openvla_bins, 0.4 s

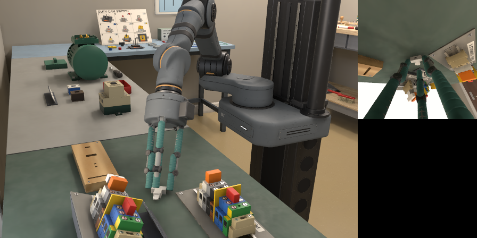R -45 143 797, -9 96 -26, 92 19 35, 40. Base. Camera 437, 1 -94 -35

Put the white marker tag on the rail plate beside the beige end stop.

130 114 123 125 141 123 54 128 128 128
